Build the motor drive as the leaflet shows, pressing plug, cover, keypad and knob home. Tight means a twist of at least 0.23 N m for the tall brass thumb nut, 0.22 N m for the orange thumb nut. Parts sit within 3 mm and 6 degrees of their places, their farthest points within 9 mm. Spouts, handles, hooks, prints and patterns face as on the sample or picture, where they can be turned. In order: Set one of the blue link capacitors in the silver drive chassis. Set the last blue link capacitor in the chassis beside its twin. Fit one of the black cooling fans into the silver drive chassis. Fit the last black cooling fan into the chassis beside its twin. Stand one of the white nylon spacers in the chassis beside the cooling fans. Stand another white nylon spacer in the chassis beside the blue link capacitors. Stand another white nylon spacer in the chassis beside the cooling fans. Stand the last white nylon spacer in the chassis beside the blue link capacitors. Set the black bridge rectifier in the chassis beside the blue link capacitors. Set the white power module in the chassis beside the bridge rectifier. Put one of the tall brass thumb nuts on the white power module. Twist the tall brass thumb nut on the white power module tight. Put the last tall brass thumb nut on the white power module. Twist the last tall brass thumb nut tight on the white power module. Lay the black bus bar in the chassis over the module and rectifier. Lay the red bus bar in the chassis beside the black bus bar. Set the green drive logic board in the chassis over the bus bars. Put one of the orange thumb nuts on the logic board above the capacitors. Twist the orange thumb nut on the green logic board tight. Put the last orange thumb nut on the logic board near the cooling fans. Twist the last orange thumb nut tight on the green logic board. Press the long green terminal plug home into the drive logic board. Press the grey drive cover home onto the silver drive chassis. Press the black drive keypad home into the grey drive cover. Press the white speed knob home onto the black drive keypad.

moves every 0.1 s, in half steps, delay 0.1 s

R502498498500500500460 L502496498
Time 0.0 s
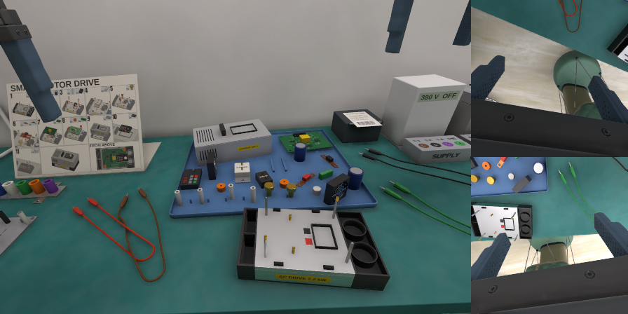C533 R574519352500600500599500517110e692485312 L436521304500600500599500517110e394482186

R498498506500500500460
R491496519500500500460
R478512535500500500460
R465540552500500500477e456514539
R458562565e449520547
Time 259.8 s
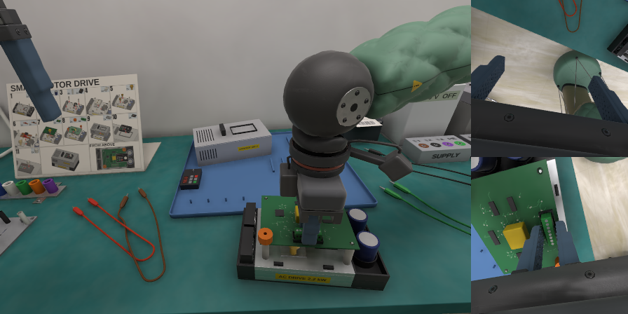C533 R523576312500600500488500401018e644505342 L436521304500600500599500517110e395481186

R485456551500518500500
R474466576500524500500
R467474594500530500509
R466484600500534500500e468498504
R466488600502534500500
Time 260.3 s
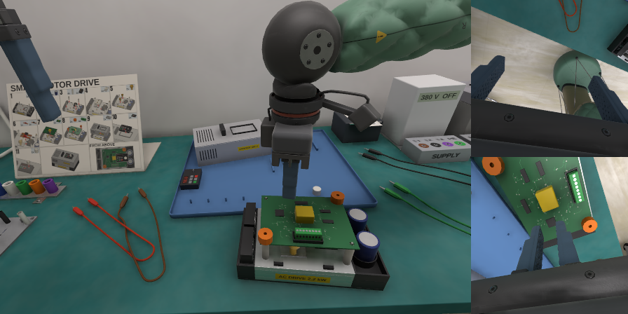C533 R517566328500600499470499405018e642501341 L436521304500600500599500517110e395481186

R466490600502534500500
R468494600502534500500
R466498600502534500500
R466498602502534502500
R464500602502534502500e438514510
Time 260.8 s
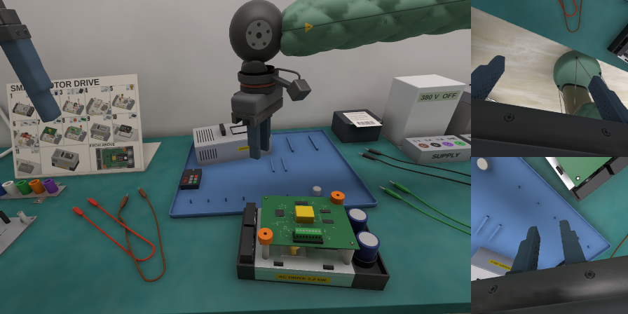C533 R507564356500600499441500419027e632502342 L436521304500600500599500517110e395481186

R466502600502534500500e434516508
R464504600502534500500e426522508
R466506600502532500500e424528508
R468506598502532500500e420530507
R466508600502534500500
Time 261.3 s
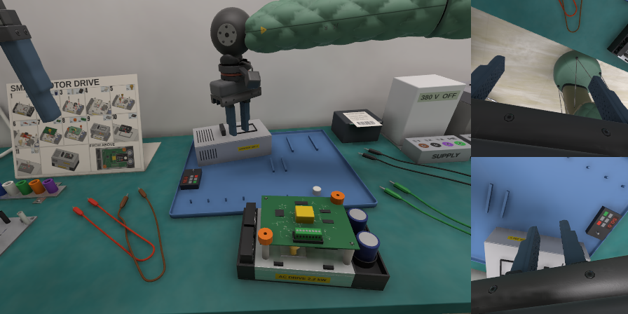C533 R496565384500600499419500442027e617505344 L436521304500600500599500517110e395481186

R466512600502534502500
R466514598502534502500
R469516588502530500500
R474516574502526500500
R483518553502518500500
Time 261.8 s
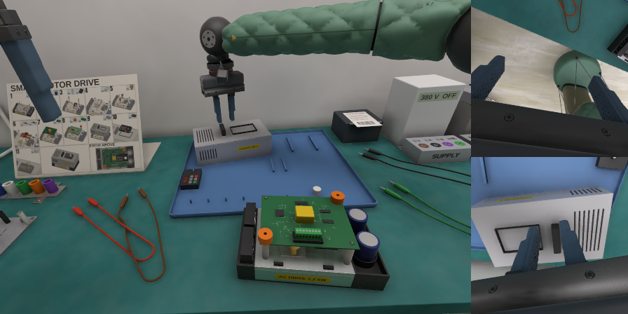C533 R485569414500600499404500472027e590517344 L436521304500600500599500517110e395481185

R492516529502510500500
R497508512
hold
hold
hold
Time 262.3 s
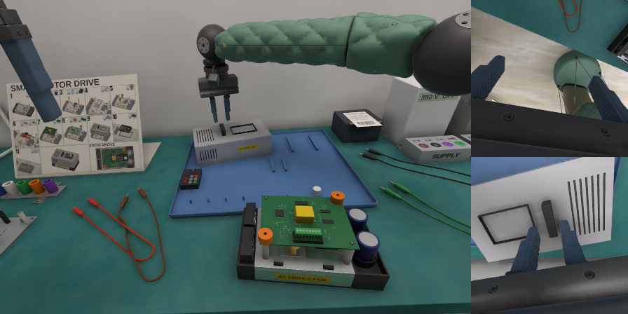C533 R483572420500600500402500479027e585520343 L436521304500600500599500517110e395481185

hold
hold
R502514498
R502530498
R502536498
